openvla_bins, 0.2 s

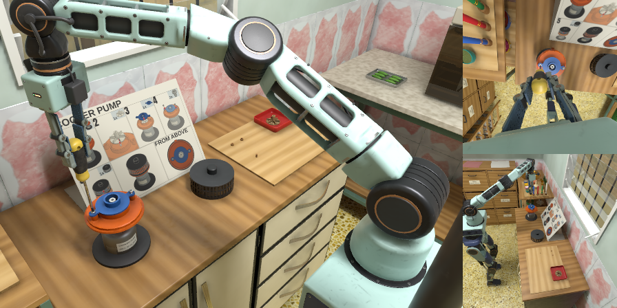R -318 -5 766, -3 80 60, 39 -54 74, 32. Base. Camera 1637, 3 -81 -59

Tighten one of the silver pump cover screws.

128 127 129 124 195 176 43 128 128 128
